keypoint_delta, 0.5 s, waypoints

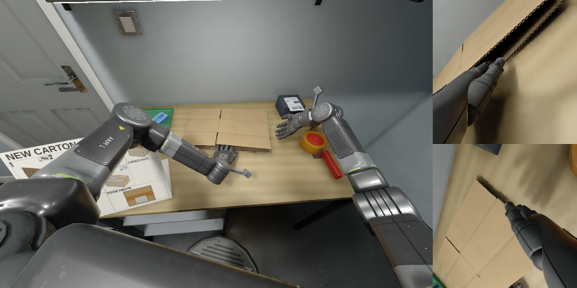R 237 502 523, -89 31 34, 42 84 33, 30, tips 55 104 74, 27 143 97, 4 153 102, -18 145 97, -40 123 85. L 45 670 398, 3 99 15, -20 15 -97, 30, tips 55 -104 74, 27 -143 97, 4 -154 101, -18 -144 99, -40 -123 85. Base. Head 14 52. Camera 645, 0 79 62, 100 0 0

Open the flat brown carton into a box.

R498500502498496499502504501t501500500m500501499r500500500l500500500 L500507502502497503496504476t500500500i500500500m502512511r499500499l500500500 B500500500
